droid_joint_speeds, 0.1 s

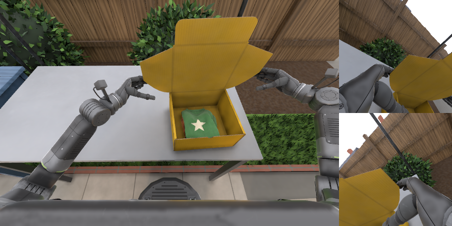R joints 15 44 11 82 105 -57 17, 523 -380 237, 24 94 -26, 97 -25 0, 96, tips 15 -12 123, 21 105 124, 4 106 126, -13 107 122, -28 104 102. L joints 13 36 -23 122 37 -35 84, 472 82 237, 26 -93 -26, -96 -27 0, 96, tips 15 12 123, 21 -106 124, 4 -107 126, -12 -107 121, -28 -104 102. Torso joints 330. Base. Head 0 54. Camera 72 -1 631, 57 0 -82, 0 -100 0

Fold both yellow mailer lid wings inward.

[0.00, 0.00, 0.00, 0.00, 0.00, 0.00, 0.00, 0.00, 0.000, 0.000, 0.000, 0.000, 0.000, 0.000, 0.000, 0.000, 0.000, 0.000, 0.000, 0.000, 0.000, 0.000, 0.000, -0.10, -0.04, 0.03, 0.11, -0.10, -0.04, 0.03, 0.00, 0.000, 0.000, 0.000, 0.000, 0.000, 0.000, 0.000, 0.000, 0.000, 0.000, 0.000, 0.000, 0.000, 0.000, 0.000, 0.000, 0.000, 0.000, 0.00, 0.00, 0.00]
